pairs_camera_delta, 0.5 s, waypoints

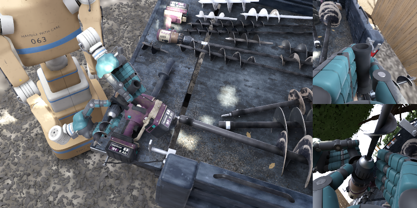R -194 39 1453, 89 -38 -25, 44 85 29, 60, tips 0 -44 180, 43 41 184, 14 41 184, -14 41 184, -43 41 184. L -110 -50 1382, 60 79 8, -53 47 -71, 22, tips 0 21 194, 43 -27 197, 14 -27 197, -14 -27 197, -43 -27 197. Camera 1581, 2 -51 -86

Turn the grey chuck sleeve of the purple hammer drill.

R: position x=-2 y=-4 z=-3 rotation rx=+6.0 ry=-12.8 rz=+13.7 grip=-1 thumb thumb_x=+0 thumb_y=+0 thumb_z=+0 middle middle_x=+0 middle_y=+0 middle_z=+0 | L: position x=+0 y=-5 z=-7 rotation rx=+0.1 ry=+1.9 rz=-1.1 grip=-15 thumb thumb_x=+1 thumb_y=-89 thumb_z=-57 index index_x=-1 index_y=+61 index_z=-23 middle middle_x=-1 middle_y=+61 middle_z=-23 ring ring_x=+1 ring_y=+61 ring_z=-24 little little_x=+1 little_y=+61 little_z=-24
